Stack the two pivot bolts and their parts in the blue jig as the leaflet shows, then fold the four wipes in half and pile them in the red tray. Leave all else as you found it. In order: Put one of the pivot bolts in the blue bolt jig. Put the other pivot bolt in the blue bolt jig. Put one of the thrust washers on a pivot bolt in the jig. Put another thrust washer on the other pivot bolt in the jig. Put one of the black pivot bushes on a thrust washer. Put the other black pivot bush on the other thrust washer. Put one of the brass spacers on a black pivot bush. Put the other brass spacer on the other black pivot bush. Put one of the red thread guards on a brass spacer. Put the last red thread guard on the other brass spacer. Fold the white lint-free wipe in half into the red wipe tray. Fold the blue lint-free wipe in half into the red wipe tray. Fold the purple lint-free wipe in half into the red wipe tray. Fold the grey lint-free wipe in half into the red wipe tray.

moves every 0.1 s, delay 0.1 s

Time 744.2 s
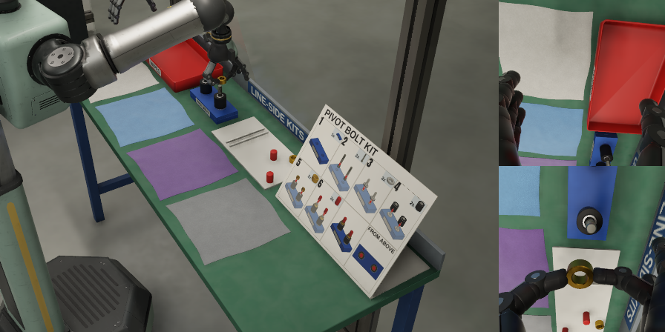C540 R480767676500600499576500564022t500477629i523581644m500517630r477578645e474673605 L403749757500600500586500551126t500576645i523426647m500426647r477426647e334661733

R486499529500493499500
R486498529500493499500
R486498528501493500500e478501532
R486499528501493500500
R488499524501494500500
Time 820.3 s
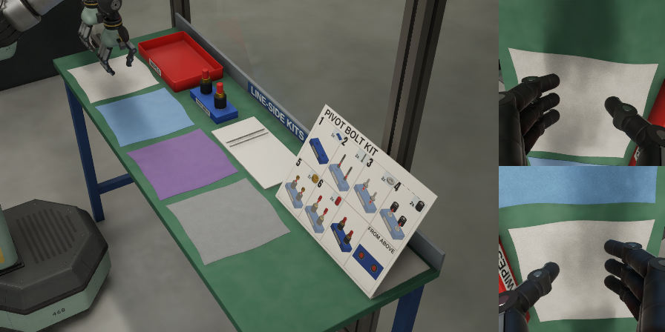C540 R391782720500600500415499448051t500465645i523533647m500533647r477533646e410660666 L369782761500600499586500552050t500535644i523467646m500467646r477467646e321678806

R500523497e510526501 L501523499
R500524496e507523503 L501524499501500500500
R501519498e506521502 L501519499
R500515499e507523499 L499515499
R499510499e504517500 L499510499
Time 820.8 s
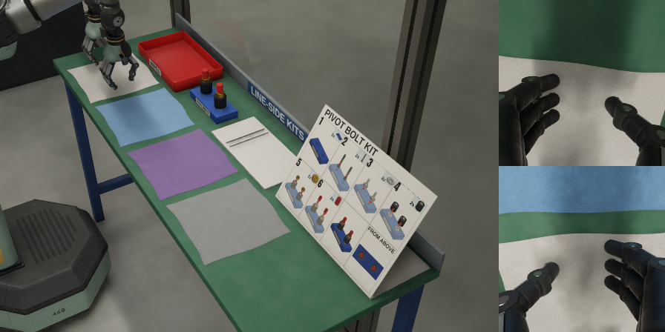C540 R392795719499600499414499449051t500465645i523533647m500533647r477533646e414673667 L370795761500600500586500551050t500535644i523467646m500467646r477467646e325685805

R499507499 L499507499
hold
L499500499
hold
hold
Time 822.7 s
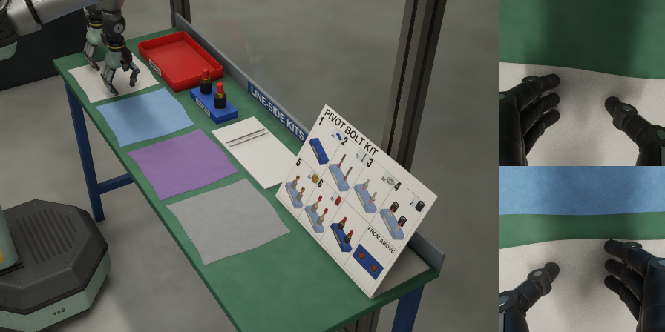C540 R392800719499600500414499449051t500465645i523533647m500533647r477533646e415678668 L370800761500600500586500551050t500535644i523468646m500467646r477468646e326689805

L499503499t500500501
R500502500 Li500499501
R500503500 L499502499t500499501m500499501r500499501
Rm500499500
Li500498501
hold
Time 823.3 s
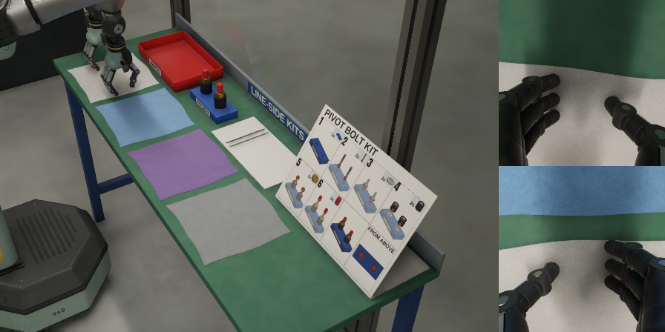C540 R392801719499600499414499449050t500465645i523533646m500534646r477533646e415679668 L370800761500600500586500551050t500535645i523468647m500467647r477468647e326689805

Lm500499500
Lr500499500
hold
R500502499t500504500i500497500m500497500r500497500 Lt500496500i500503500m500504500r500503500
Rt500505500i500495500m500495500r500495500 L499502499t500495500i500505500m500505500r500505500
Lm500505500
Rt500501500m500495500r500495500 Lt500499500i500505500m500505500r500505500
Rm500495500r500495500 Lm500505500r500505500
R500501500i500495500m500495500r500495500 Li500506500m500505500r500505500
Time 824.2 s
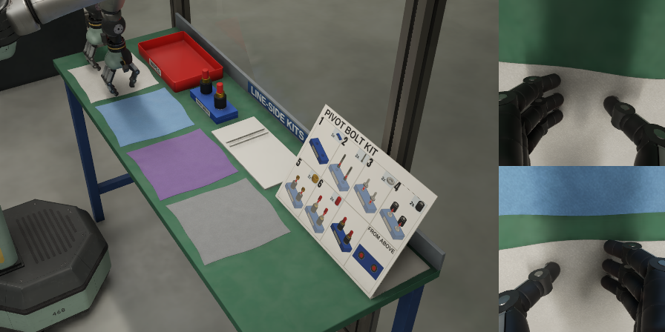C540 R392801719500600500414499449047t500466645i523532646m500530647r477529646e415679668 L370800761500600500586500551044t500534645i523468647m500472647r477471647e326689805

R500502500m500495500r500495500 Lm500505500r500505500
Rt500501500i500495500m500495500r500495500 L500501500m500505500r500506500
Rm500494500r500495500 Li500502500m500505500r500506500
Ri500495500r500495500 L500502500m500505500r500506500
R501501500501500499500i500495500m500499500r500495500 Lm500505500r500506500
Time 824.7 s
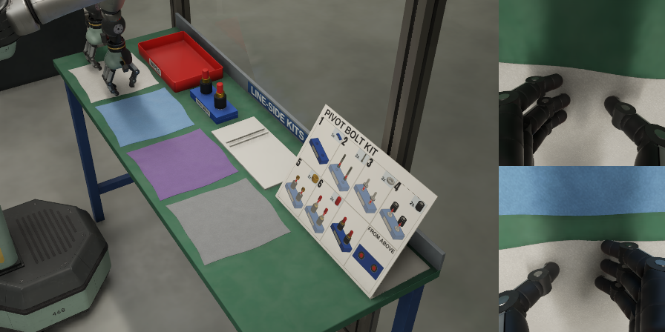C540 R392800719499600499414499449045t500465645i523529647m500528647r477521646e415679668 L370800761500600500586500551037t500535645i523471647m500480647r477476647e326689805

R501502500i500495500r500495500 Lm500505500r500502500
Ri500494500r500495501 Lm500505500
Ri500499500r500495500 Lm500505500r500501499
Rr500495500 Lm500506500
Rr500493500 Lm500506500
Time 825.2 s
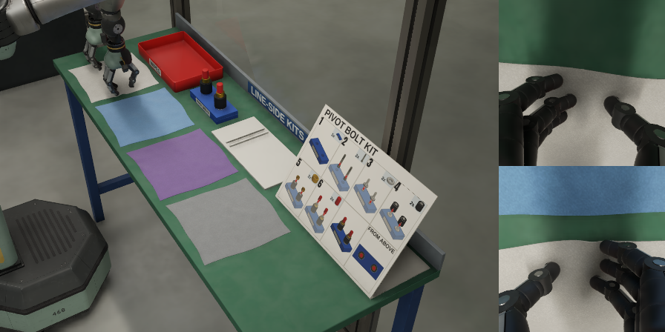C540 R391800719499600499414499449044t500466645i523528647m500528647r477515647e415679668 L370800761500600500586500551029t500534645i523471647m500487647r477476647e326689805

R501501500t500502499m500498499r500498499 Lm500506500
Rt500510498i500495499m500494499r500494498 Lm500507500
R501502500500501499500t500518496i500490498m500490498r500490496 Lt500495499i500503499m500504498r500502499
Rt500522493i500487497m500488497r500489495 Lt500486496i500507498m500508496r500507498
Rt500498501i500501500m500500501r500500501 Lt500478493i500511497m500511494r500511497
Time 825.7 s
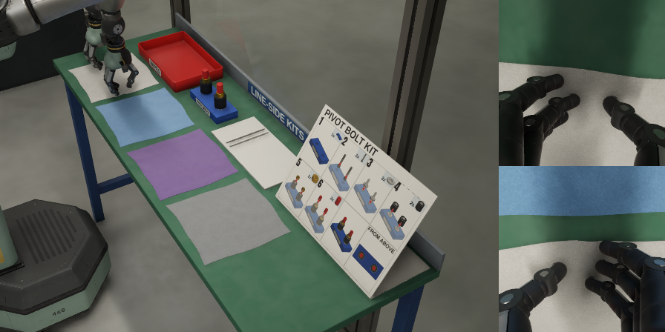C540 R391801719500600499414499449026t500477643i523526646m500521646r477508645e415679668 L370800761500600500586500551023t500532645i523473647m500491647r477479646e326689805

Rt500494503i500505501m500501502r500501503 Lt500479493i500511497m500511495r500510497
Rt500496504m500499502r500501503 Lt500485495i500512498m500508497r500508498
R499501499m500497501r500497501 L499501499t500490498i500509499m500507499r500507499
Rt500503501m500496501r500495501 Li500506499m500508498
Rt500505500m500495500r500495500 Lt500492498i500505500m500510498r500505500
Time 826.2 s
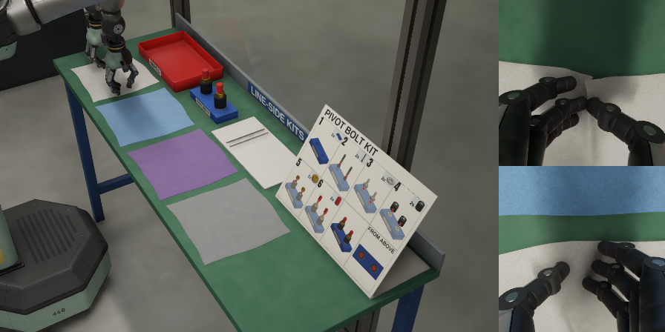C540 R392800719500600500414500449023t500477645i523526646m500518647r477506647e415679668 L370800761500600500586500551000t500514640i523485644m500499644r477491643e326689805

Rt500506500m500494500r500495500 Lt500491497i500505499m500511497r500505499
Rt500506500m500494500r500498499 Lt500491497
Rt500505500m500494500 L499502501t500491497i500504500r500504500
Rt500506500m500499499 Lt500490497i500503500r500503500
R501502500t500506500 Li500503500
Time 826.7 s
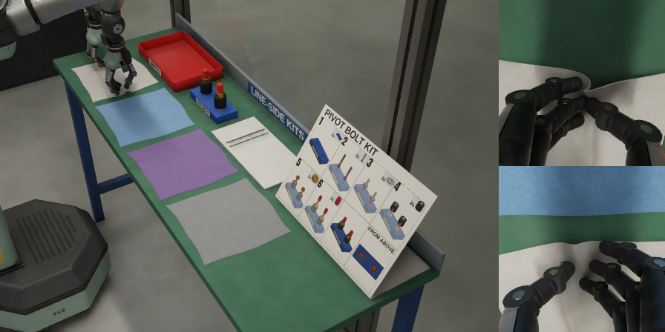C540 R392800719500600500414500449014t500484645i523528647m500515648r477502647e415679668 L370800760500600500586500551000t500512641i523492643m500500646r477498643e326689805

Rt500506500 Lt500489496r500502500
Rt500506499 Li500502500r500502500
Rt500506499 L498502500t500489496
Rt500508496i500495499m500496499r500496498 Lt500489495i500502499r500502499
Rt500515492i500490498m500492497r500492496 Lt500488495
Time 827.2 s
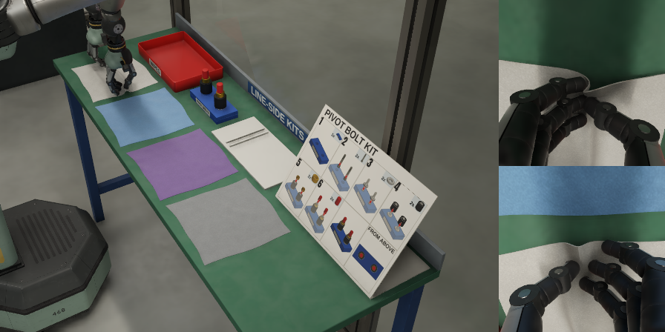C540 R392800719500600500414500449008t500489645i523530647m500515646r477502646e415679668 L370800761500600500586500551000t500510641i523495643m500499646r477501643e326689805

Rt500519489i500487497m500489496r500489495
Rt500515492 L498502500i500501500r500501500
R500502499
Rt500511494m500488496
Ri500498500
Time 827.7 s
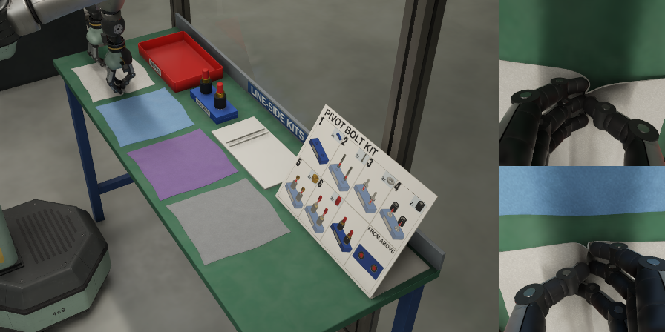C540 R392801719500600500414500449000t500500640i523517644m500514646r477491641e415679668 L370800761500600500586499551000t500510641i523496643m500499647r477502642e326689805

Rr500499500
Rm500487496
R499502499
hold
Rt500510495
hold
hold
Rt500510495m500486496
Ri500499500
R499502498
Rt500510494m500485495
R499502499t500511494i500499500
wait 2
Rm500485495
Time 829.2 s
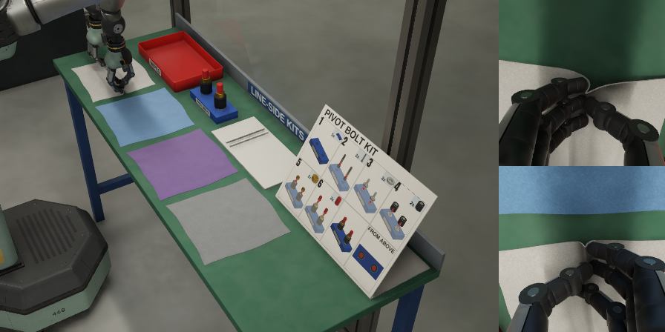C540 R392800720500600500414500449000t500504639i523514644m500515647r477490641e415679668 L370800761500600500586499551000t500510641i523496643m500499647r477502642e326689805

Ri500499500
Rm500485495
hold
R499502497
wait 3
R499500497 L498500499
R499498497 L498498499
R499496498 L498496499r500501500
R499493498 L498493499t500489495i500501500
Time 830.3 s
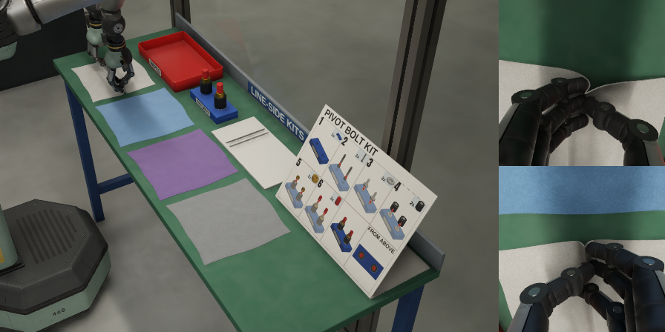C540 R392800720500600500414500449000t500504639i523514644m500514647r477490641e415679668 L370800761500600500586500551000t500509641i523496643m500498647r477502642e326689805

R499491499 L499490499
R499490499 L499490499
R499490499i500499500 L500490500t500489495i500501500m500514493r500501500
R500492500 L500492500t500507504i500493504m500503499r500493505
Lt500503504i500497504r500496505
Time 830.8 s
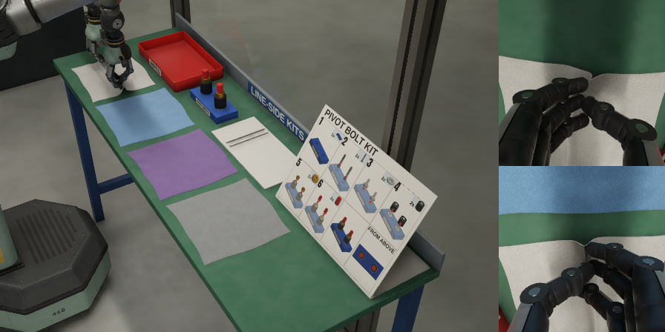C540 R392795719500600500414500449000t500505639i523513644m500514648r477490641e415676666 L370795761500600500586500551000t500508641i523497643m500497648r477503642e325686805

R499498499 L499498499t500501503i500499503m500499499r500494503
Lt500498501i500503501
Lt500496500
Lt500498500i500498500m500497499r500496500
Rt500499500i500505501m500492497r500508503 Lt500502500i500494500m500495499r500493500
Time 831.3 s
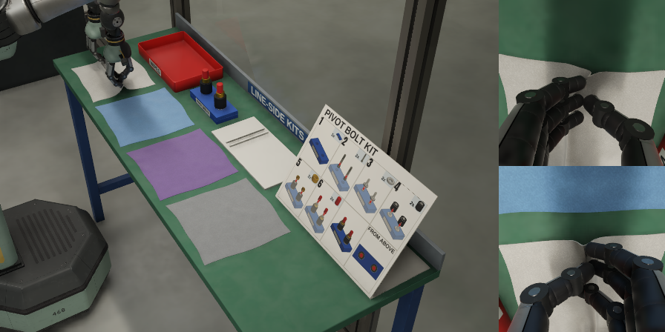C540 R392794719500600500414500449000t500505639i523513644m500514648r477490641e415675666 L370794761500600500586500551000t500510645i523495647m500495648r477496646e325685805

Rt500476506i500520503m500513500r500527507 Lt500507500i500490500m500492499r500490500
Rt500455508i500531504m500526501r500548507 Lt500510500i500489500m500490499r500489500
Rt500452506i500528503m500533500r500547503 Lt500512500i500488500m500488500r500488500
Rt500465501i500521499m500526498 Lt500512500i500488500m500488500r500488500
Rt500477498i500511499m500515498r500519497 Lt500512500i500488500m500488500r500488500
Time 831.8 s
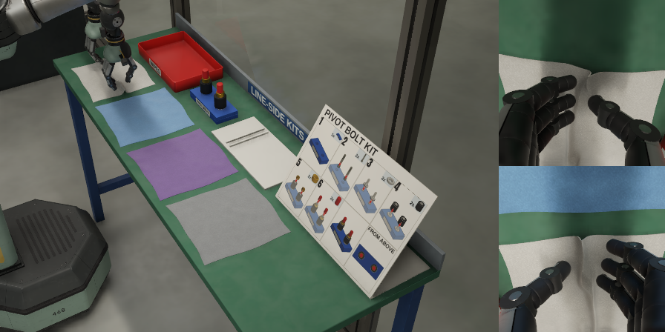C540 R392794719500600500414500449047t500471647i523540648m500535649r477531649e415675666 L370794761500600500586500551017t500518645i523484646m500483646r477484646e325685805

Rr500510498 Lt500512500i500488500m500488500r500488500
Lt500512500i500488500m500488500r500488500
Lt500513500i500489500m500489500r500488500
Rm500501500 Lt500513500i500489500m500489500r500489500
Lt500513500i500488500m500488500r500489500
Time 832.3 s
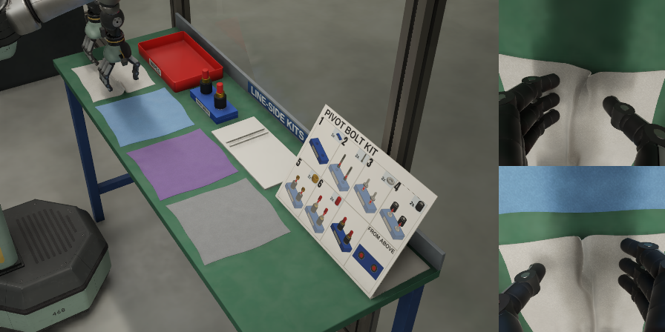C540 R392794719500600500414500449083t500449645i523550647m500550647r477550647e415675666 L370794761500600500586500551051t500535645i523466647m500466647r477466646e325685805

Lt500512500i500488500m500488500r500488500
Lt500510500i500491500m500491500r500490500
Lr500494500
Li500497500m500497500
hold
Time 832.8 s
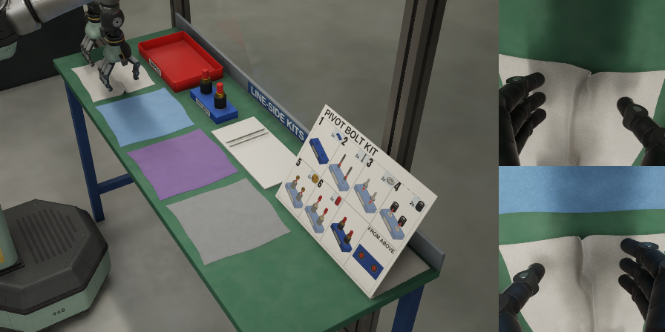C540 R392794719500600500414500449084t500448645i523550647m500550647r477550647e415675666 L370794761500600500586500551082t500550645i523451647m500451647r477450646e325685805

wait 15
R499500499
R499501499 L499501499
R499503499 L499502499
R499504500 L499503499
R498505500 L499504499
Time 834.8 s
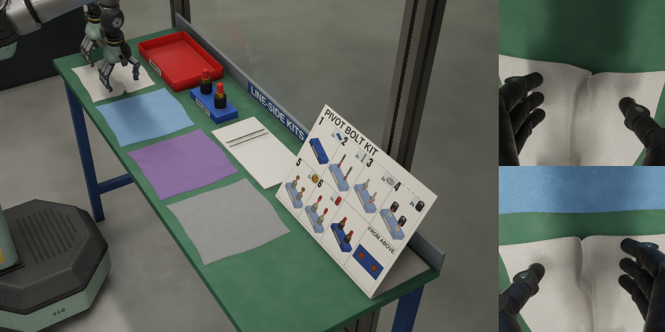C540 R392795719500600500414500449084t500448645i523550647m500550647r477550647e415676666 L370795761500600500586500551084t500552645i523450647m500450647r477450646e325686805

R498505499 L499505499
R498505499 L499505499
R499504500 L499504499
R499503500 L499503499
R499502499
